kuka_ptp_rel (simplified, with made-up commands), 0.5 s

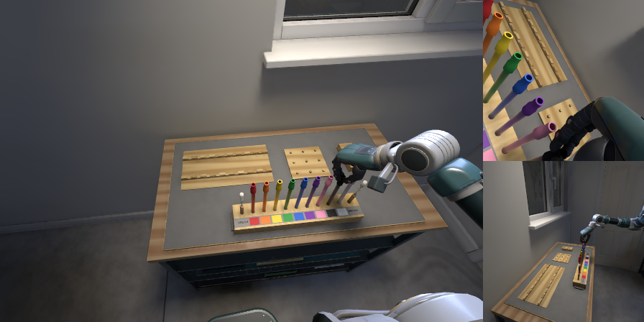R joints -27 64 27 122 69 -64 -10, 405 -355 212, 0 -10 -100, 89 45 -4, 4, tips 15 37 124, 24 54 126, 6 57 125, -10 42 56, -22 42 51. Torso joints 822. Base. Head -10 52. Camera 125 -19 716, 61 -10 -79, -17 -98 0

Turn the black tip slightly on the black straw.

PTP_REL {A1 0.01, A2 -0.10, A3 -0.21, A4 -0.13, A5 -0.13, A6 0.18, A7 -0.12}
GRIP(5.6)
SET_thumb({thumb_x -1.9, thumb_y -12.0, thumb_z 3.6})
SET_index({index_x 1.4, index_y 6.6, index_z 1.8})
SET_middle({middle_x -0.5, middle_y 5.8, middle_z 1.6})
